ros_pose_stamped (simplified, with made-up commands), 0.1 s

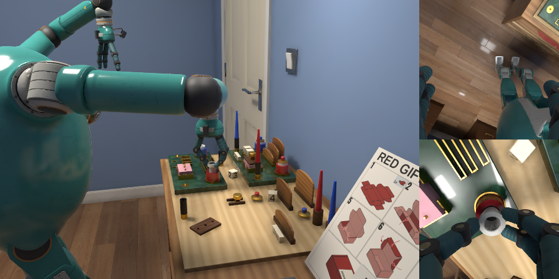R 459 -239 99, 2 -2 -100, 56 -82 2, 23, tips 0 -19 146, 12 22 147, -12 21 146. L 358 254 383, 0 -1 -100, 0 -100 1, 126, tips 0 75 145, 12 -74 147, -12 -74 147. Base. Camera -181 -1047 507, 59 75 -31, 78 -62 -3
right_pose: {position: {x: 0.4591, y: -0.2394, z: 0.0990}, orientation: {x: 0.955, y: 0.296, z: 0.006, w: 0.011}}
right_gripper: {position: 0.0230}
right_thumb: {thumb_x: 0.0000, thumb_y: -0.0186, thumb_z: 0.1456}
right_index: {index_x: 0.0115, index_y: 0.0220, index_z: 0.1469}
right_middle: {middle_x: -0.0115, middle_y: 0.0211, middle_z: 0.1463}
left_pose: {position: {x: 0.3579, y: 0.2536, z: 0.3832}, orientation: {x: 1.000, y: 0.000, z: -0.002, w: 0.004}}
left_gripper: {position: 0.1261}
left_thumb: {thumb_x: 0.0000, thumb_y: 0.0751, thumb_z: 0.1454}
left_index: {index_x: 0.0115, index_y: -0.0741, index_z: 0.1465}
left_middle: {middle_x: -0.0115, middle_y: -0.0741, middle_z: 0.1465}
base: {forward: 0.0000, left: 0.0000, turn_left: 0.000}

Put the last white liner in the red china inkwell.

right_pose: {position: {x: 0.4591, y: -0.2394, z: 0.0970}, orientation: {x: 0.955, y: 0.296, z: 0.006, w: 0.011}}
right_gripper: {position: 0.0081}
right_thumb: {thumb_x: 0.0000, thumb_y: -0.0099, thumb_z: 0.1426}
right_index: {index_x: 0.0115, index_y: 0.0141, index_z: 0.1446}
right_middle: {middle_x: -0.0115, middle_y: 0.0157, middle_z: 0.1448}
left_pose: {position: {x: 0.3580, y: 0.2535, z: 0.3832}, orientation: {x: 1.000, y: 0.000, z: -0.002, w: 0.004}}
base: {forward: -0.0001, left: -0.0001, turn_left: 0.000}
